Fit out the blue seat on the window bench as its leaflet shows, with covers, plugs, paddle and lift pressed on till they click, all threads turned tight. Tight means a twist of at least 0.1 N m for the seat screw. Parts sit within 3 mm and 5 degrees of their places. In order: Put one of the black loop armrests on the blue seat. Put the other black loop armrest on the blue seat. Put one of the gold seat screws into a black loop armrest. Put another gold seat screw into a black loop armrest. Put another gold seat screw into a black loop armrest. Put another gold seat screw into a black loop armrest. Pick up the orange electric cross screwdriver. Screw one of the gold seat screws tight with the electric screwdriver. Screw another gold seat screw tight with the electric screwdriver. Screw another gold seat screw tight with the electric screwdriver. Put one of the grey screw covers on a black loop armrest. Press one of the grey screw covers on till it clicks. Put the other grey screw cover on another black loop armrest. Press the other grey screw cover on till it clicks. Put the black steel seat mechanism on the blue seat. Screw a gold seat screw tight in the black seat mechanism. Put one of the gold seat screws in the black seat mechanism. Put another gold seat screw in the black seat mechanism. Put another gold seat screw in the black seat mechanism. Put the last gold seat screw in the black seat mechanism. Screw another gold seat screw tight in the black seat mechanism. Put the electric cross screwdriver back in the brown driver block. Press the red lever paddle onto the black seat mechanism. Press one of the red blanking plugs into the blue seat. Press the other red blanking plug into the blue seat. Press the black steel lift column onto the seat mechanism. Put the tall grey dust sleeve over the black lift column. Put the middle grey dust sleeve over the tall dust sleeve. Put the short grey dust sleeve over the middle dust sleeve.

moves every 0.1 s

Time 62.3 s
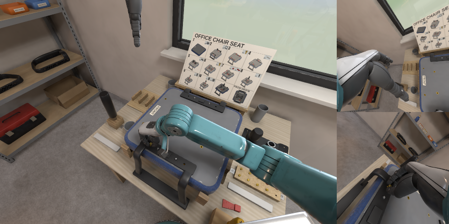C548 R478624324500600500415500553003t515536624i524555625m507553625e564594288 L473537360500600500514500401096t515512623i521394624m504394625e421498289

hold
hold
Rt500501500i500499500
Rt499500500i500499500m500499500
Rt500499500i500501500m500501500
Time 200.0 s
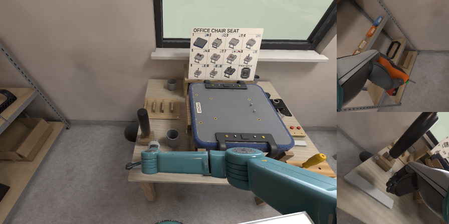C548 R478665329500600500505500600000t515539625i523550625m506550625e545594288 L328584346495600497582502443035t522480624i523429625m506431625e369536262

R498497498t501505498m500498499
R492489495500499500500t500496500i501507501m500507501
R487488492t500484501i502521502m500519501
R485504491500498500500t500477500i502524500m500523500
R488521492i500518499m500519500
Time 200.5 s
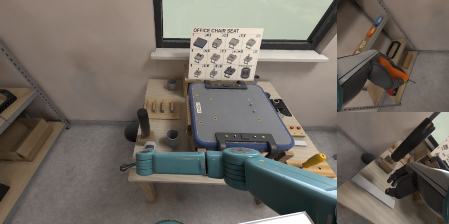C548 R473663326500600500503500600025t515527625i525567627m506567626e542594288 L328584346495600497582502443035t522480624i523429625m506431625e369536262

R494523495i498509498
R498516499m500504500
R500508500i499502500
hold
hold
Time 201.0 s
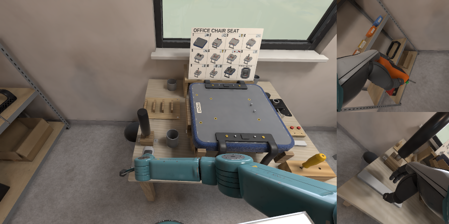C548 R472670325500600500503500600045t515517624i524577626m506577625e538596284 L328584346495600497582502443035t522480624i523429625m506431625e369536262

hold
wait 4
R500507500
R500514500500499500500
R500518500
R500518500
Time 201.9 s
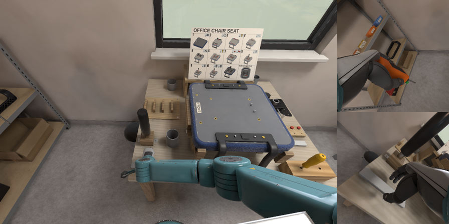C548 R472675325500600500502500600045t515517624i524577626m506577625e536596283 L328584346495600497582502443035t522480624i523429625m506431625e369536262

R500514500
R500510500
R500506500
R500504499
hold
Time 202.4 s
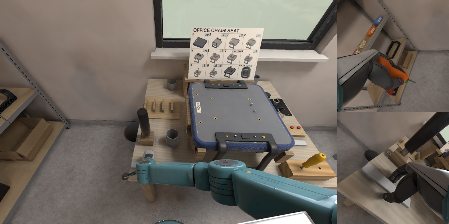C548 R471680325500600500502500600045t515517624i524577626m506577625e533597281 L328584346495600497582502443035t522480624i523429625m506431625e369536262

R500501500
hold
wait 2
Rt500505501i500494500m500495500
hold
Rt500505500i500494500m500495500
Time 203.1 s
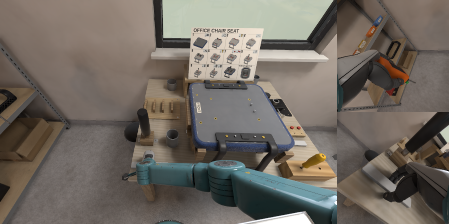C548 R471680325500600500502500600038t515520625i524572626m506573625e533597280 L328584346495600497582502443035t522480624i523429625m506431625e369536262

Rt500505500i500494500m500495500
Rt500505500i500494500m500495500
Rt500505500i500494500m500495500
Rt500500499i500499500m500495500
Rt500505499i500496499m500498499
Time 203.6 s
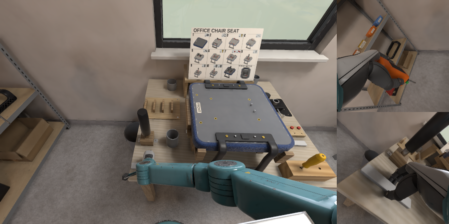C548 R471680325500600500502500600028t515523625i524567626m506567626e533597280 L328584346495600497582502443035t522480624i523429625m506431625e369536262

Rt501514497i499493498m500496498
Rt502522494i499490497m500493496
R500498500t502523493i498489496m500491496
R500494500i498488496m499490496
R501489500e507497508
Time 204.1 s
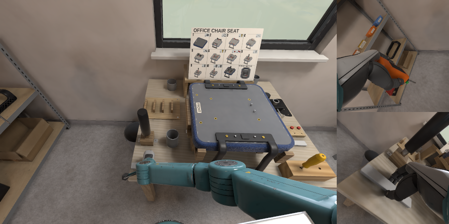C548 R471679325500600500502500600025t515526624i524566625m507567625e533597281 L328584346495600497582502443035t522480624i523429625m506431625e369536262

R501484500
R500476500
R501466500499500500500
R502457499
R505451498e519491517
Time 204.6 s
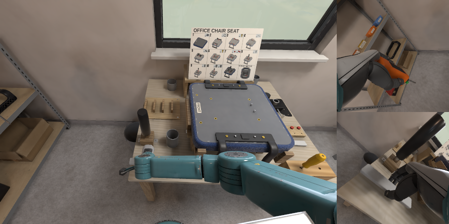C548 R472664325500600500502500600025t515526624i524566625m506566625e541595287 L328584346495600497582502443035t522480624i523429625m506431625e369536262

R508447498e519489518
R511446498e518488517
R514446499500501500500e518487515
R518447501e518486515
R523450502
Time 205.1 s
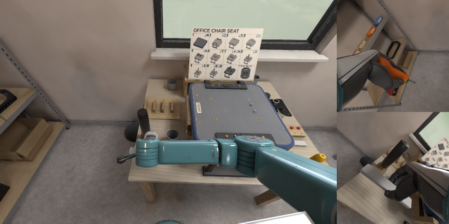C548 R478636324499600500503500600025t515526624i524566625m506566625e552588295 L328584346495600497582502443035t522480624i523429625m506431625e369536262

R529453502
R535458504
R541464505
R546471506499501499500e540484504
R550478507e546483500
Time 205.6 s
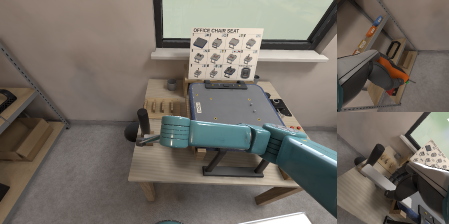C548 R497615326499600500503500600025t515526624i524566625m506566625e569581299 L328584346495600497582502443035t522480624i523429625m506431625e369536262

R553485508e550484494
R554491508e553485487
R555495507e553484481
R555498506e553481476
R555501506e551478471
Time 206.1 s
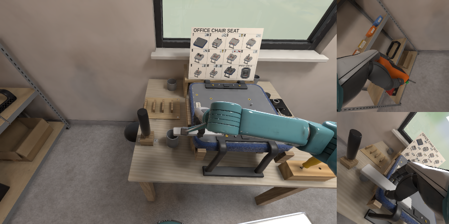C548 R526610329500600500503500600025t515526624i524566625m506566625e597572291 L328584346495600497582502443035t522480624i523429625m506431625e369536262

R555502506500501500500e548474468 L500498500
R556503505
R556503504
R556503503
R555502503
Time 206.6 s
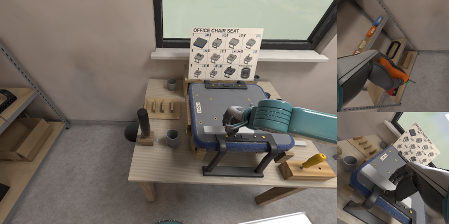C548 R555612332500600500504501600025t515526624i524566625m506566625e619557272 L328584346495600497582502443035t522480624i523429625m506431625e369536262

R551505502
R544510502
R530514500
R514515500
R503512500
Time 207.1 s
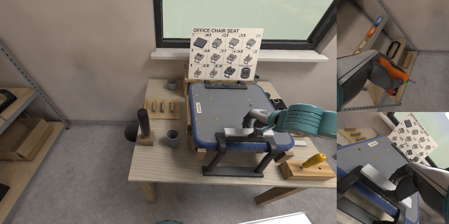C548 R574617332500600500504501600025t515526624i524566625m506566625e626546261 L328584346495600497582502443035t522480624i523429625m506431625e369536262

hold
hold
hold
R501501501501501500500
R501503502501502500500
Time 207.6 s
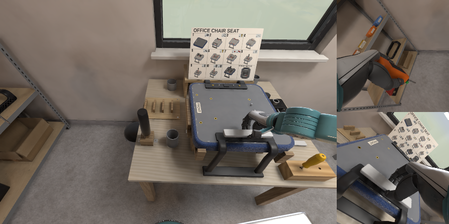C548 R574619332500600500505500600025t515526624i524566625m506566625e626547261 L328584346495600497582502443035t522480624i523429625m506431625e369536262

R501506501
R501507500
R501507500
R500507500
R500506500
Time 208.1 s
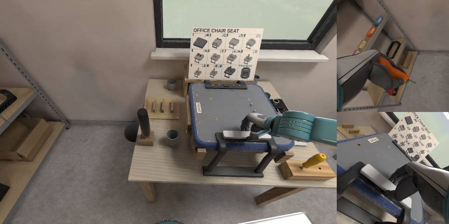C548 R574623333500600500506500600025t515526624i524566625m506566625e625549262 L328584346495600497582502443035t522480624i523429625m506431625e369536262

R500504500
R500502500
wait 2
Rt502516496i499491498m500493498
Rt500506499i500497499m500497499
Rt500499500i500501500m500501500
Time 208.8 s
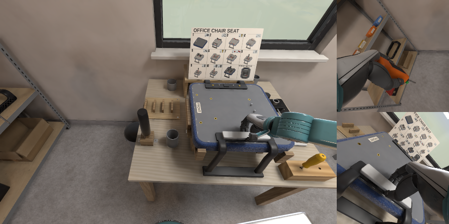C548 R574624333500600500506500600027t515525624i524567626m506567625e625550262 L328584346495600497582502443035t522480624i523429625m506431625e369536262

Rt500499500i500501500m500501500
Rt500499500i500502500m500502500
Rt500498500i500502500m500502500
Rt500495500i500506500m500505500
Rt500494500i500507500m500506500
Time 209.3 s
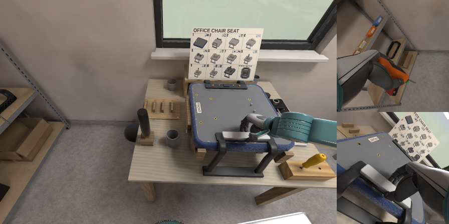C548 R574623333500600500506500600036t515521624i524572626m506572625e625550262 L328584346495600497582502443035t522480624i523429625m506431625e369536262

Rt500496500
hold
Rm500501500
hold
R501499500
R501493501
R500486503
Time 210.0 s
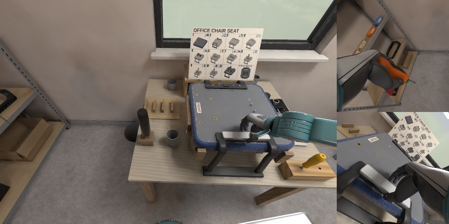C548 R574622333500600500506500600043t515518624i524576626m506575625e625549262 L328584346495600497582502443035t522480624i523429625m506431625e369536262

R500484507
R501487511
R501495515
R501502515
R500508510
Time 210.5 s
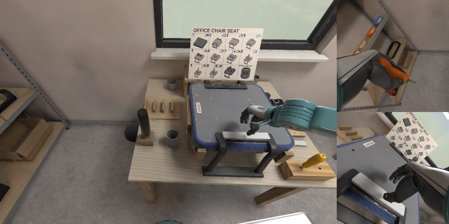C548 R575618339500600500506500600043t515518624i524576626m506575625e624550264 L328584346495600497582502443035t522480624i523429625m506431625e369536262

R500512504
R500514500
R501512500
R501513499t501501500
R501516499
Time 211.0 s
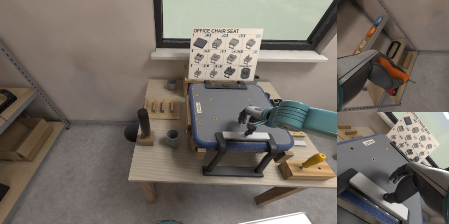C548 R575621341499600500506500600044t514516624i524576626m506575625e624552266 L328584346495600498582502443035t522480624i523429625m506431625e369536263

R501516499t502502500
Rt502503501
Rt502504501 Lt500458482m500520490
Rt503505501
R502515498
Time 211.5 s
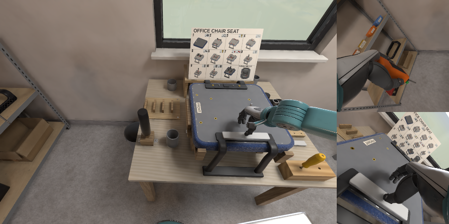C548 R575622341499600499506501600045t514516624i524576626m506575625e623553267 L328584346495600498582502443035t521480624i523429625m508431625e369536263

R502513498t503504501i500501500m500501500 Lm498519491
R502508498t504504501
R501502499m500501500
R501494499
R500484500
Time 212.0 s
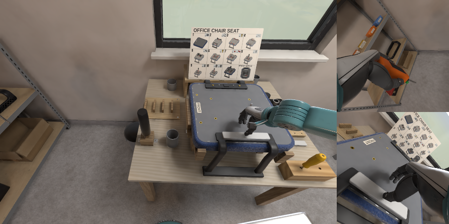C548 R575621340499600499506501600042t517519625i524576626m506576625e623552265 L328584346495600497582502443035t521480624i523429625m508431625e369536262

R500475500t500499499
R500473499t498498499
R500476500
R501484500t498498500
R500493500t499499500
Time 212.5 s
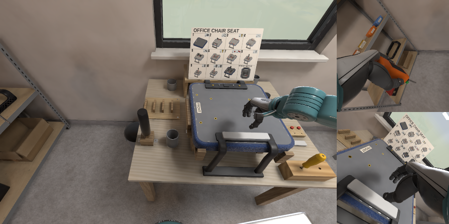C548 R575609340500600500506500600044t515518624i524577626m506577625e625547264 L328584346495600497582502443035t521480624i523429625m508431625e369536262

Lt501458483
R500500500
hold
hold
B500496501
B501488503
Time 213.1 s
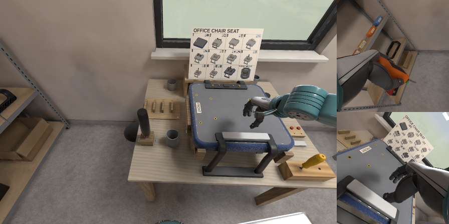C548 R575608340500600500506500600044t515517624i524577626m506577625e625547264 L328584346495600497582502443035t521480624i523429625m508431625e369536262

L502498500 B501479504
Lt502458482 B502470506
B502462508
B503455509
B503449510
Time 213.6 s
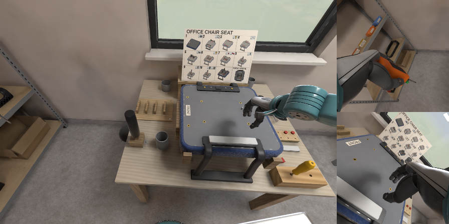C548 R575608340500600500506500600044t515517624i524577626m506577625e623547263 L328584346495600497582502443035t522480624i523429625m508431625e366536262

B504444512
B504440513
B504436514
B504434514
B505432514
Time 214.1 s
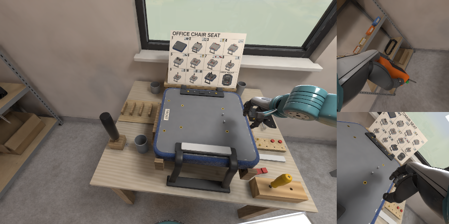C548 R575608340500600500506500600044t515517624i524577626m506577625e621547263 L328584346495600497582502443035t522480624i523429625m508431625e365536262

B505432514
B505433514
B504435514
B504437514
B504441513
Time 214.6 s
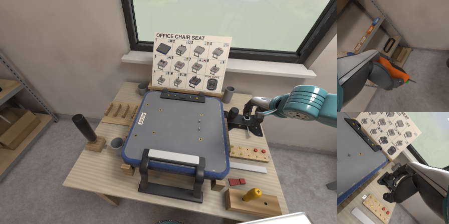C548 R575608340500600500506500600044t515517624i524577626m506577625e622547263 L328584346495600497582503443035t522480624i523429625m508431625e365536262

B503447511
B503453510
B503459508
B502466507
B501475505
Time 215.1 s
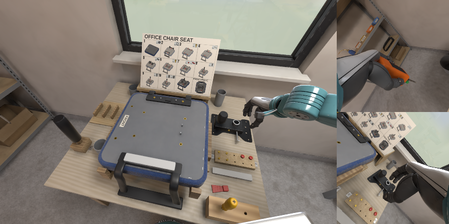C548 R574609340500600500506500600044t515517624i524577626m506577625e623547263 L328584346495600497582503443035t522480624i523429625m508431625e367536262

B501483504
Lt502458482m497520490 B501492502
hold
hold
hold
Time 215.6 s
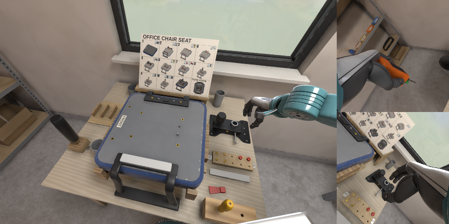C548 R575608340500600500506500600044t515517624i524577626m506577625e625547264 L328584346495600497582502443035t523479624i523429625m507431624e369536262

hold
hold
hold
hold
R499512493500501500500
R498526487500502500500
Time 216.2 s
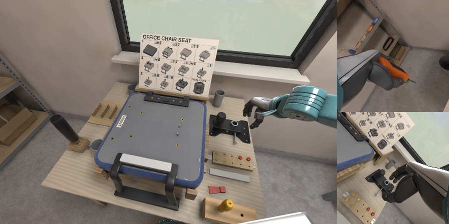C548 R575610339500600500507500600044t515517624i524577626m506577625e625547264 L328584346495600497582502443035t523479624i523429625m507431624e369536262

R497538480500503500500
R496545476500504500500
R496549474500504500500
R497550474500504500500
R496550474500504500500
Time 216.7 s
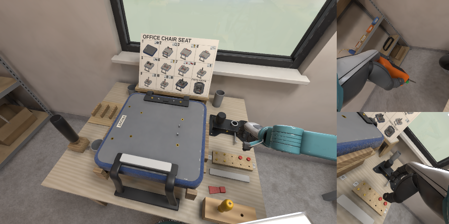C548 R573634327500600500513500599044t515517624i524577626m506577625e624555262 L328584346495600497582502443035t523479624i523429625m507431624e369536262

R496549474500504500500
R496549474500504500500
R496549475500504500500
R496548478500504500500e488528496
R497544482500503500500
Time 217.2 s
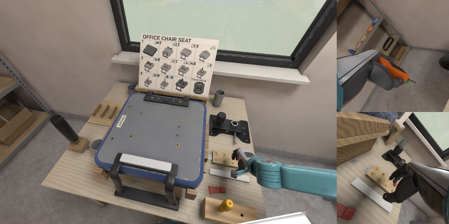C548 R570660314500600500520500598044t515517624i524577626m506577625e618570260 L328584346495600497582502443035t523479624i523429625m507431624e369536262

R499533490
R500522496 Lt500458483
R500511499
hold
hold
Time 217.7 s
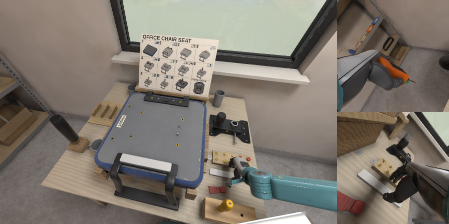C548 R570670311500600500522500598044t515517624i524577626m506577625e615577259 L328584346495600497582502443035t522479624i523429625m506431624e369536262

hold
R500507501
R500514501500501499500
R499517500
R500517500
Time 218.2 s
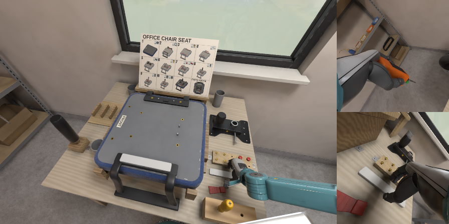C548 R569676312501600500522500597044t515517624i524577626m506577625e613580259 L328584346495600497582502443035t522479624i523429625m506431624e369536262

R500514500
R500510500
R501506500
R501507499
Rm500502501
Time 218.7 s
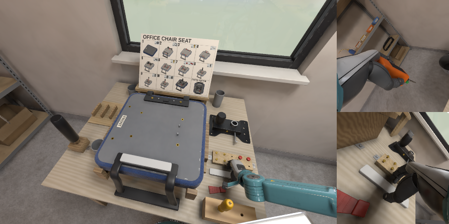C548 R570678312501600502522498597043t515517624i524577626m506574624e611583259 L328584346495600498582502443035t522479624i523429625m506431624e369536262

hold
Rm501504502
R501506498497500501500
hold
Rm500504502
R500505499t500501500i500499500m500501501
R500503498t500506499i500496499m500498499
Rt501514498i499493499m500494499
R500504498t502520496i499490499m500490498
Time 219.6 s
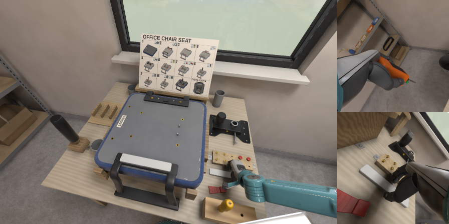C548 R570678312501600502523498597035t515523624i524573625m507575624e611583258 L328584346495600497582502443035t522479624i523429625m506431624e369536262

R500505498t501518496i499491499m500490498
R500506499t499491502i501503501m500501501
Rt499487503i501504501m500504502
Rt499486502i501505500m500505502 Lt499458483
Rt500493501i500502500
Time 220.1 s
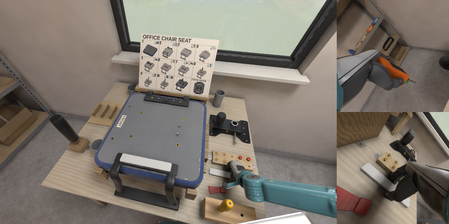C548 R569680311500600500522500597036t515520625i524573625m507570625e610583258 L328584346495600497582502443035t522480624i523429625m506431624e369536262

Rt500499500i499500500m500505501
Rt500503500i500499500
Rt500506500i500497500m500499501
Rt500507500i500495500m500496501
Rt500506500i500495500m500495500
